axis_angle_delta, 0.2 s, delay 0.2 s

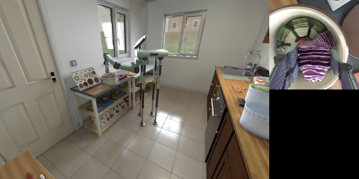R 693 -84 1001, 7 3 -100, 39 -92 0, 52. Base. Camera 383 1782 1467, -7 -91 -41, -100 8 -1

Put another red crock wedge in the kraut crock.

position: 2.5 2.8 -0.1; rotation: 0.01 -0.04 -1.00 14.1; gripper: 4.0
base: 0.0 0.0 0.0
